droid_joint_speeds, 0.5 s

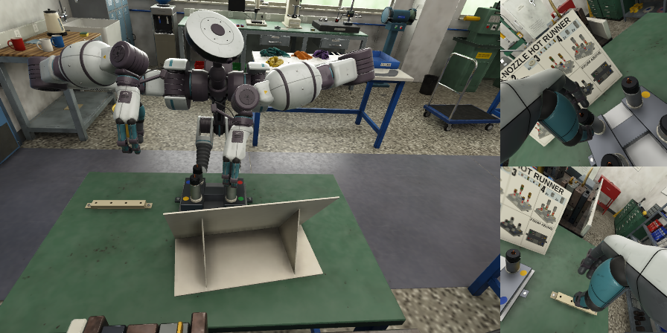R joints 152 64 -85 126 80 -91 66, 649 -242 244, 0 0 -100, 100 -9 0, 40, tips 21 28 154, 34 87 155, 9 88 154. L joints 163 41 -112 122 76 -67 78, 692 58 147, 0 -1 -100, -99 12 0, 39, tips 22 -28 153, 33 -88 154, 9 -88 155. Torso joints 249. Base. Camera 1422 32 717, -81 9 -58, 7 100 6

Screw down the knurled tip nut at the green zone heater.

[0.00, 0.00, 0.00, 0.00, 0.00, 0.00, 0.00, 0.67, 0.000, 0.000, 0.000, 0.000, 0.000, 0.000, 0.000, 0.000, 0.000, -0.25, -0.43, 0.26, -0.33, 0.34, -1.24, 1.71, 0.67, 0.000, 0.000, 0.000, 0.000, 0.000, 0.000, 0.000, 0.000, 0.000, 0.002, 0.000, 0.000, 0.000]
